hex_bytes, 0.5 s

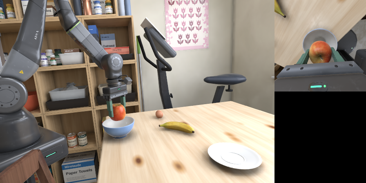R -108 220 724, 0 100 0, -60 0 -80, 71. Camera 338, -1 18 98, 100 8 0

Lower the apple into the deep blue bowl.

7E87F7A90800800800641
